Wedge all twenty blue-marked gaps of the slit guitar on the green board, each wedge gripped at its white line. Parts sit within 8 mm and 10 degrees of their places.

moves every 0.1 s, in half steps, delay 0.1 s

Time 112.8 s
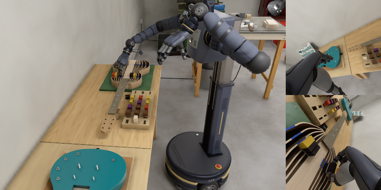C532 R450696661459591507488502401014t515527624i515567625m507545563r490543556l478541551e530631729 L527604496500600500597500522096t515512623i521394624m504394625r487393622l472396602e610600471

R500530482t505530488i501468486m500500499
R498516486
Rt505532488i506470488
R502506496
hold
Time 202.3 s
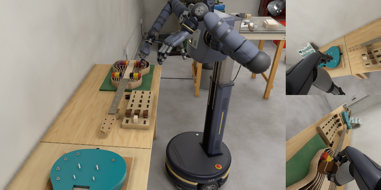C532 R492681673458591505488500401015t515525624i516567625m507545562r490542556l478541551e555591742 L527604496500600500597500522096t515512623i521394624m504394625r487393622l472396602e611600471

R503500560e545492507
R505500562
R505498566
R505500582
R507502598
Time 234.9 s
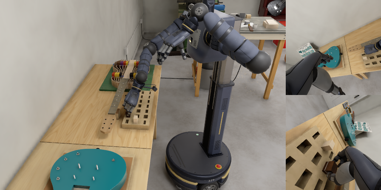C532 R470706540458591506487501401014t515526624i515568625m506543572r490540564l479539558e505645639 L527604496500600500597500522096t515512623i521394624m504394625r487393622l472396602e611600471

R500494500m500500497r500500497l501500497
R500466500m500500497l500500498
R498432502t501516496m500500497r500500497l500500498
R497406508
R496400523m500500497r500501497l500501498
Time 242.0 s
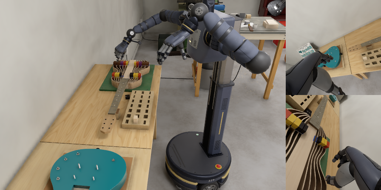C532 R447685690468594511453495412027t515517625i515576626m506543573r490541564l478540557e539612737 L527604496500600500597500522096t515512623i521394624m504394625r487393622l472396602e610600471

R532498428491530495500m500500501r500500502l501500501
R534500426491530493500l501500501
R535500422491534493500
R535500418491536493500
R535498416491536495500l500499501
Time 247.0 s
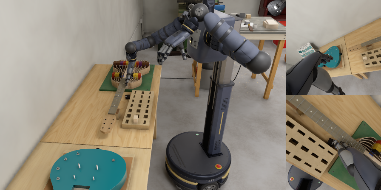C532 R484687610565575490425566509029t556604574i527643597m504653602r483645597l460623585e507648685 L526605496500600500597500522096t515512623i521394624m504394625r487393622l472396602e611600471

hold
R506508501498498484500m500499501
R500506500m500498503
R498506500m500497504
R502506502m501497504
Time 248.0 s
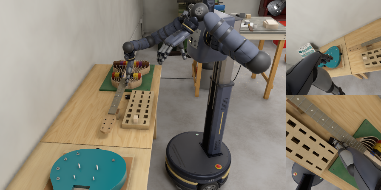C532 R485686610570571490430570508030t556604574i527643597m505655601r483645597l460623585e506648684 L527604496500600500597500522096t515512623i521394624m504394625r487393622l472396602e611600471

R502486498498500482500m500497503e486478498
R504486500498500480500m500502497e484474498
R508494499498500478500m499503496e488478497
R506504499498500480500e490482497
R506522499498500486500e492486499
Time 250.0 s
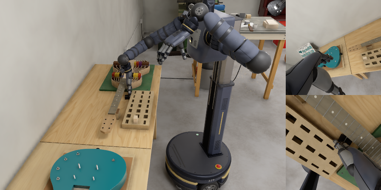C532 R487700603583555489446584507029t556604574i527643597m503654602r483645597l460623585e503646676 L527604496500600500597500522096t515512623i521394624m504394625r487393622l472396602e611600471

R504510485502498516500m504500499
R507514491503498524500m502502497
R510518497501500526500
R510520497501500526500m501502497
R506520499503500528500m500501498
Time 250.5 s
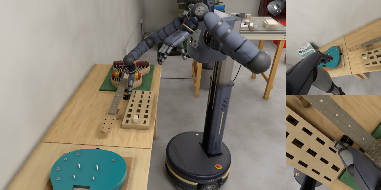C532 R488704601571570491431572508029t556604574i527643597m506653602r483645597l460623585e504647677 L527604496500600500597500522096t515512623i521394624m504394625r487393622l472396602e611600471

R504522498505500528500
R502522498505500528500m499500499
R502522498503500528500m499500500
R500522498503500528500m498500500
R498524498503500528500m499500501
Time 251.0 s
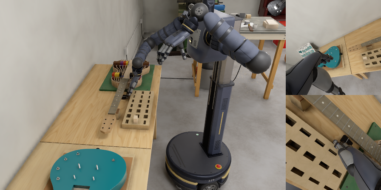C532 R488710600553585493416553510029t556604574i527643597m506654600r483645597l460623585e505649679 L527604496500600500597500522096t515512623i521394624m504394625r487393622l472396602e611600471

R496524498503500528500
R494522499503500526500
R492522497503500526500m500499501
R490524497503500526500
R488524497503500524500
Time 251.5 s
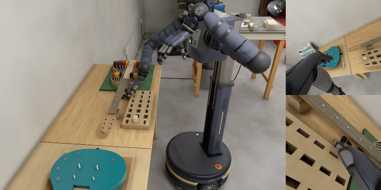C532 R485717600527596496405528512029t556604574i527643597m505653602r483645597l460623585e508652679 L527604496500600500597500522096t515512623i521394624m504394625r487393622l472396602e611600471

R484522500502500522500m500500501
R480520500502500522500
R480520500502500522500
R480520498502500520500
R480518498502500518500m499498502
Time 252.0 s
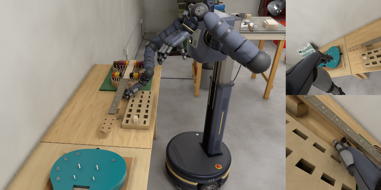C532 R479723599507600499401507512029t556604574i527643597m505654602r483645597l460623585e509655677 L527604496500600500597500522096t515512623i521394624m504394625r487393622l472396602e611600471

R478516500502500516500
R478514500502500514500
R478512500501500512500m500501499
R478512500501500512500
R496500498500500502500m501501498
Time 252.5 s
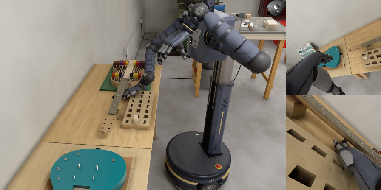C532 R473727599493600500401493512029t556604574i527643597m504654602r483645597l460623585e510657674 L527604496500600500597500522096t515512623i521394624m504394625r487393622l472396602e611600471

R524482495498500486500m501501498
R540466494497500474500m500499500e487484511
R540460496496500468500
R534458496496500464500m500499501
R528460497496500464500
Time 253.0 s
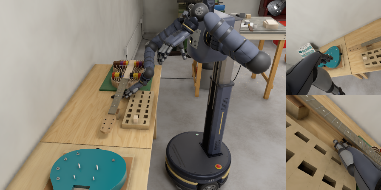C532 R480720598510599498401510512029t556604574i527643597m504653601r483645597l460623585e509655675 L527604496500600500597500522096t515512623i521394624m504394625r487393622l472396602e611600471

R522460498496500464500
R518460498496500464500
R512464499494500462500
R508468499496500464500
R510462499497500474500e486480500
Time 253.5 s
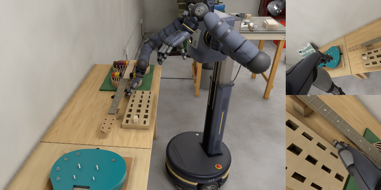C532 R486711597539592495409539511029t556604574i527643597m504653602r483645597l460623585e506651677 L527604496500600500597500522096t515512623i521394624m504394625r487393622l472396602e611600471

R522450496e482470504
R526448497500500504500e485474506
R526454495502500514500
R515460494503500524500
R503464494506500532500
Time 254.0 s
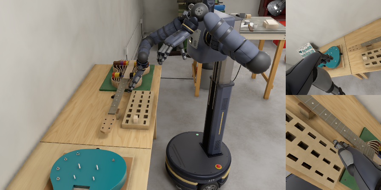C532 R492698596543590494410543511029t556604574i527643597m504653602r483645597l460623585e503646678 L527604496500600500597500522096t515512623i521394624m504394625r487393622l472396602e611600471

R491470493506500536500
R481474490504500536500
R475478491504500536500
R473480491504500536500
R479484494503498526500
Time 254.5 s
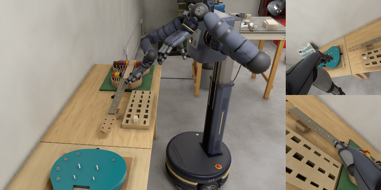C532 R488691595515599497402515512029t556604574i527643597m504653602r483645597l460623585e501643674 L527604496500600500597500522096t515512623i521394624m504394625r487393622l472396602e611600471

hold
R498500500502500502500
hold
hold
Rt504497501i499498502m500498502
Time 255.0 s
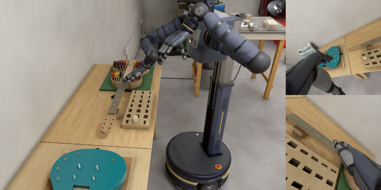C532 R485689594503600500401503512029t556604574i527643597m504653602r483645597l460623585e500642672 L527604496500600500597500522096t515512623i521394624m504394625r487393622l472396602e611600471

Rt520478513i496490511m499477517r500489510l500498502
Rt521449532i492480518m499424520r502448523l502478515
Rt497422545i490472521m501398485r506407502l512436513
Rt452409539i492471517m503418456r507411462l517421483
Rt444433522m502464454r505448447l513442460
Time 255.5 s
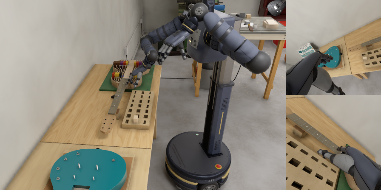C532 R485689594503600499401503512030t571545612i517620617m504561610r487571615l469579603e500642672 L527604496500600500597500522096t515512623i521394624m504394625r487393622l472396602e611600471

Rt456459503i499490504l509478465
Rt480482497m500499493l505498483
Rt491493498i500498501r500500497l502500494
R480500504498498500500e497490510
R449502510494496501500e495482525
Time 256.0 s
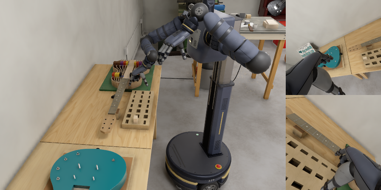C532 R484689594503600499401503512070t516489623i515605624m506543574r490541567l479539561e500642672 L527604496500600500597500522096t515512623i521394624m504394625r487393622l472396602e611600471

R421502515490496501500e496480537
R403504519488494501500e500482540
R396502522486492504500e502484540
R394502520486490504500e502486534
R394502520486490504500e501488524
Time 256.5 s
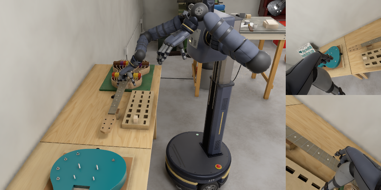C532 R461690598502599490400503506069t515489623i515604624m506543574r490541566l479539560e499638680 L527604496500600500597500522096t515512623i521394624m504394625r487393622l472396602e611600471

R394502520484492502500e500488516
R394506520484492502500e499492506
R394510520486492504500e495494494
R411532516488492503500
R435562513488494503500
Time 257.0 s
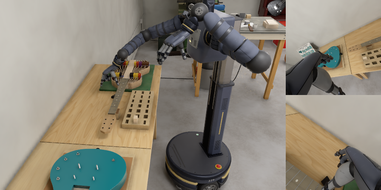C532 R433692602502598478400502497069t515489623i515604624m506543574r490541566l479539560e499635683 L527604496500600500597500522096t515512623i521394624m504394625r487393622l472396602e611600471

R465578508492496503500
R486574504
R500552498
R502526500
hold
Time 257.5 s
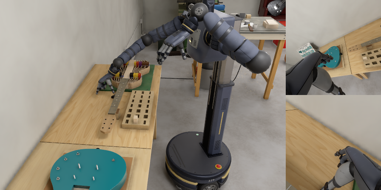C532 R426708603502597474400501495069t515489623i515604624m506543574r490541566l479539560e500641677 L527604496500600500597500522096t515512623i521394624m504394625r487393622l472396602e611600471

hold
hold
hold
R508514497
R515528494
R519534494
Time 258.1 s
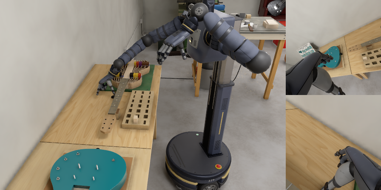C532 R427711603502597474400500495069t515489623i515604624m506543574r490541566l479539560e501643677 L527604496500600500597500522096t515512623i521394624m504394625r487393622l472396602e611600471

R516530498
R512528501e504508498
R506524499
R494516501
R482508504
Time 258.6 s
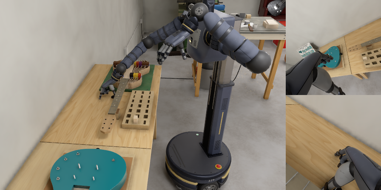C532 R430718602502597474400500495069t515489623i515604624m506543574r490541566l479539560e503646676 L527604496500600500597500522096t515512623i521394624m504394625r487393622l472396602e611600471

R477500507
R477498507
R477498507
R477500507
R477500509
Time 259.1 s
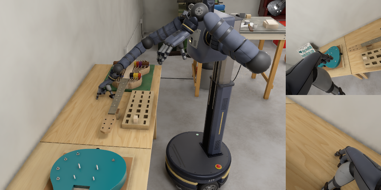C532 R425719604502597474400501495069t515489623i515604624m506543574r490541566l479539560e502645672 L527604496500600500597500522096t515512623i521394624m504394625r487393622l472396602e611600471

R477500513
R479498512
R479500514
R482500516
R484500518
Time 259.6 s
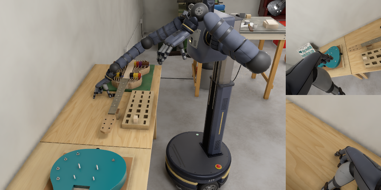C532 R418719607502597474400500495069t515489623i515604624m506543574r490541566l479539560e501644669 L527604496500600500597500522096t515512623i521394624m504394625r487393622l472396602e611600471

R484500518
R486498518
R493492511
R500486502
R504472496
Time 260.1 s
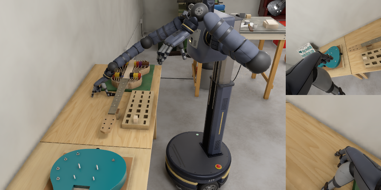C532 R415718610502597474400500495069t515489623i515604624m506543574r490541566l479539560e500643669 L527604496500600500597500522096t515512623i521394624m504394625r487393622l472396602e611600471

R504456496e491478523
R502448498
R500452500
R500472500
R500488500
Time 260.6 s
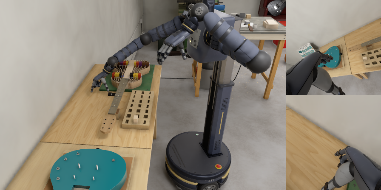C532 R416707610501597474400500495069t515489623i515604624m506543574r490541566l479539560e499639674 L527604496500600500597500522096t515512623i521394624m504394625r487393622l472396602e611600471

hold
hold
R500468500t500503501i500493501
R500436500t500511501i500486501
R504424504t500511501i500486501
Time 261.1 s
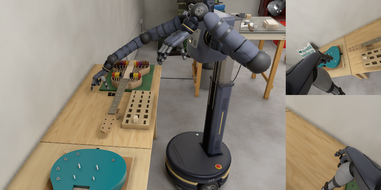C532 R416704610502597474400500495068t515490624i515602625m506543574r490541566l479539560e498637676 L527604496500600500597500522096t515512623i521394624m504394625r487393622l472396602e611600471

R511434505500498500500t500511500i500489500
R513456505502488504500t500509500i500489500e497474530
R513478505507476505500t500510500i500489500
R515494506509468507500t500511500i500495500
R515496506509466509500t500510500i500495500
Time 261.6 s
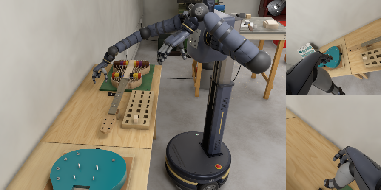C532 R418690611501597478401497483038t515508625i515580626m506543574r490541566l479539560e497631683 L527604496500600500597500522096t515512623i521394624m504394625r487393622l472396602e611600471

R517498506509466509500t500499500
R517498506509466509500t500504500i501489499m500500499r500500498l500500499
R517500506509464509500i500499500m501500500r500499500l500499500
R517502506509464509500t500503500l500500501
R517502504509466509500t499502499m500500501r500500501l500500501
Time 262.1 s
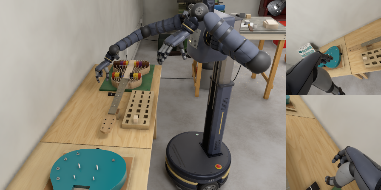C532 R423689613498599486413492452028t515516625i516573625m506543574r490540566l479539559e498629689 L527604496500600500597500522096t515512623i521394624m504394625r487393622l472396602e611600471

R517502506509466509500t500501500
R517504506509466511500
R517506506509466511500t500501500
R517506506511466509500
R517506506511466509500e501492508
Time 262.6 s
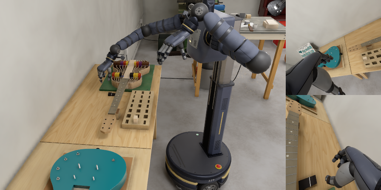C532 R427690615492599493433490427027t515517625i515576626m506543574r490540566l478539560e500629693 L527604496500600500597500522096t515512623i521394624m504394625r487393622l472396602e611600471

R515508504509464509500
R515510504509464509500
R515512506509466509500
R513512507509466509500
R511514505509466509500
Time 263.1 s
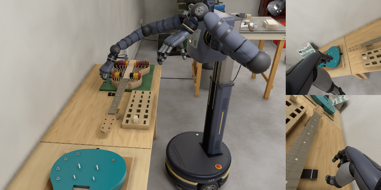C532 R430693616485599498457492410027t515518624i515576626m506543574r490540566l478539560e500629694 L527604496500600500597500522096t515512623i521394624m504394625r487393622l472396602e611600471

R508516503511466509500
R506516501511466509500
R506518499509466509500
R504528502507474507500
R502540502505484506500
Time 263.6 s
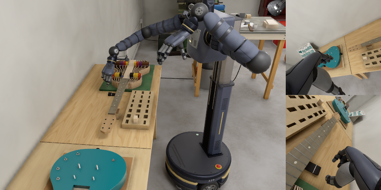C532 R432698617476597501491499400027t515518624i515576626m506543574r490540566l478539560e500632692 L527604496500600500597500522096t515512623i521394624m504394625r487393622l472396602e611600471

R502554500502492502500
R500558500e504524479
R500538500
R498512500
hold
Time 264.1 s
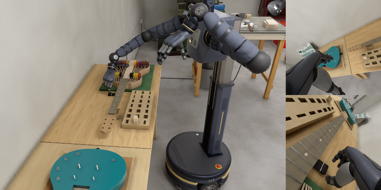C532 R432709617475597501496500400027t515518624i515576626m506543574r490540566l478539560e501637687 L527604496500600500597500522096t515512623i521394624m504394625r487393622l472396602e611600471

hold
R502500500
hold
R500508500
R500522500500498500500
R500534500
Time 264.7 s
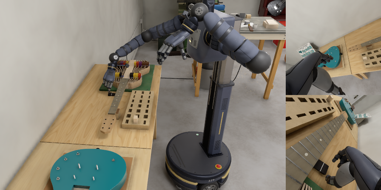C532 R432710617475597501496500400027t515518624i515576626m506543574r490540566l478539560e501638687 L527604496500600500597500522096t515512623i521394624m504394625r487393622l472396602e611600471

R500536500
R500532500
R500524500500500502500
R500514502
R500506500
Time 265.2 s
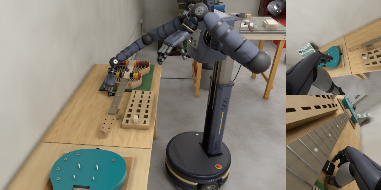C532 R432718617474597501497500400027t515518624i515576626m506543574r490540566l478539560e502642683 L527604496500600500597500522096t515512623i521394624m504394625r487393622l472396602e611600471

R500504500
hold
Rt500508500i500491500
Rt500512500i500488500
Rt500512500i500487500
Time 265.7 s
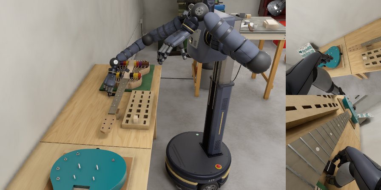C532 R432718617474597501497500400023t515521624i515574626m506543574r490540566l478539560e503643683 L527604496500600500597500522096t515512623i521394624m504394625r487393622l472396602e611600471

Rt500502499i500495499
Rt501506498i502490497m500500498r500500498l500500498
Rt502513496i503485495m500500497r500500497l501500497
R500500502502504500500t502516496i503484496
R500494502502512500500t501516496m500500497r500500497l501501497
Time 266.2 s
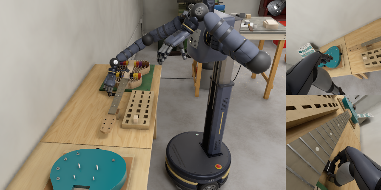C532 R432718617474596501496500400015t515525624i516567625m506543572r490540564l479539558e503643683 L527604496500600500597500522096t515512623i521394624m504394625r487393622l472396602e611600471

R500490500500520500500t501513497i501488497m500500497r500500497
R500488500500530500500t500508498i500493498m500500497l501500498e494478519
R500490498500534500500t501506499i500494499m500500497r500500497l500500498e492472517
R500490498500536500500t501507499m500500497l500500498
R500492498500536500500t501506499m500500497r500501497l500500498
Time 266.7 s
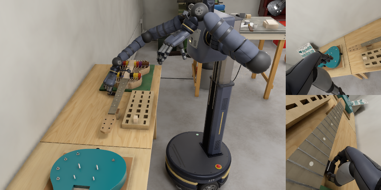C532 R432716617475597508473501404015t515525624i515568625m506543568r490540560l479540555e501638687 L527604496500600500597500522096t515512623i521394624m504394625r487393622l472396602e611600471

R498490498498536500500m500500497l500501498 L500500500
R498492500498536500500i501493498m500501498
R496494500500536500500r499501499
R494494501500536500500r499502499
R492494499500536500500l500501500
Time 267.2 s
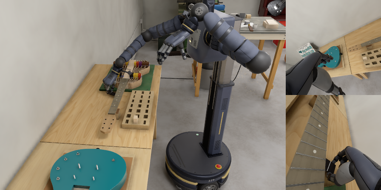C532 R432714617479597515443500418016t516525624i515568625m506544564r490541558l478541552e501637688 L527604496500600500597500522096t515512623i521394624m504394625r487393622l472396602e611600471

R492496499500536500500
R492496499500536500500t500507499e498510480
R490496501500536500500e498508480
R490498501500536500500e497510476
R492502501500536500500e499512474
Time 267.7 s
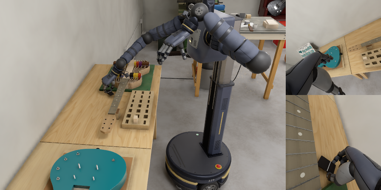C532 R429713617485597521419500441016t515525624i515568625m506544564r490543557l478542552e501640684 L527604496500600500597500522096t515512623i521394624m504394625r487393622l472396602e611600471

R492500501500536502500
R494502501502528502500
R496500500502514500500
hold
hold
